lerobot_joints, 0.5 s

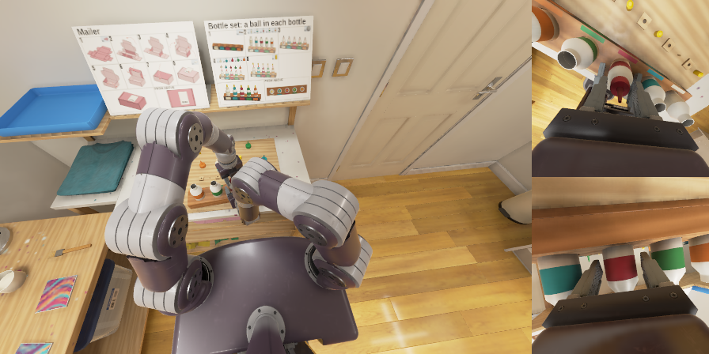R joints -47 31 61 85 29 -60 -1, 441 81 84, 83 28 -48, -31 95 0, 68. L joints -16 26 27 93 0 33 -140, 441 80 144, -1 0 -100, 41 -91 0, 45. Torso joints 793. Base. Camera 12 -8 806, 54 -7 -84, -13 -99 0
{"right_j1.pos": -47.0, "right_j2.pos": 31.4, "right_j3.pos": 61.2, "right_j4.pos": 85.4, "right_j5.pos": 29.2, "right_j6.pos": -59.9, "right_j7.pos": -0.9, "right_grip.pos": 72, "left_j1.pos": -16.1, "left_j2.pos": 26.2, "left_j3.pos": 27.4, "left_j4.pos": 93.1, "left_j5.pos": 0.0, "left_j6.pos": 33.5, "left_j7.pos": -139.7, "left_grip.pos": 48, "t1.pos": 793.3, "forward.pos": 0.0, "left.pos": 0.0, "turn_left.pos": 0.0}

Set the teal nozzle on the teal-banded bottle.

{"right_j1.pos": -38.4, "right_j2.pos": 11.0, "right_j3.pos": 66.6, "right_j4.pos": 106.3, "right_j5.pos": 4.3, "right_j6.pos": -65.4, "right_j7.pos": 0.3, "right_grip.pos": 72, "left_j1.pos": -16.3, "left_j2.pos": 23.4, "left_j3.pos": 25.8, "left_j4.pos": 93.8, "left_j5.pos": 0.4, "left_j6.pos": 36.6, "left_j7.pos": -102.0, "left_grip.pos": 48, "t1.pos": 793.4, "forward.pos": -0.1, "left.pos": -0.1, "turn_left.pos": 0.0}
